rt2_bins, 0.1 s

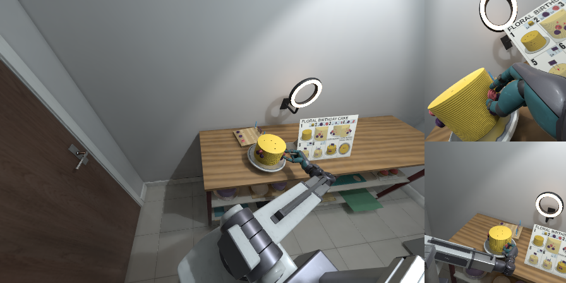R 307 -541 972, 80 53 -26, 58 -79 18, 24, tips 15 26 122, 24 65 123, 6 67 123, -8 29 65, -17 31 56. Base. Camera 24 131 1655, 62 -33 -71, -47 -88 0

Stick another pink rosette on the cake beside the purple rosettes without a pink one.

0 128 128 128 128 128 128 176 128 128 128 128 127 128 128 127 128 128 128 128 128 128 128 128 128 128
